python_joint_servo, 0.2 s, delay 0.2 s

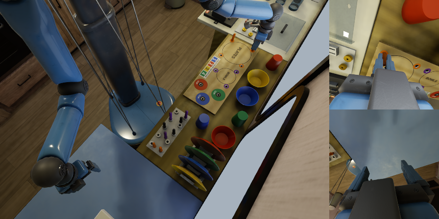R joints 34 7 107 0 -113 -34, 399 -432 943, 0 0 -100, 0 -100 0, 94. L joints 53 30 49 0 -78 -29, 391 628 811, 0 1 -100, 41 -91 0, 12. Torso joints 766. Base. Camera 644 -232 1671, -32 24 -91, 66 75 -3
right.servo_j([0.595, 0.117, 1.863, 0.000, -1.981, -0.595])
right.gripper.move(0.094)
left.servo_j([0.924, 0.519, 0.853, -0.001, -1.367, -0.500])
left.gripper.move(0.012)
torso.move(0.766)
base.move(0.000, 0.000, 0.000)

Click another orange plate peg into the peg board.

right.servo_j([0.596, 0.117, 1.863, 0.000, -1.980, -0.596])
left.servo_j([0.924, 0.516, 0.857, -0.001, -1.368, -0.500])
left.gripper.move(0.036)
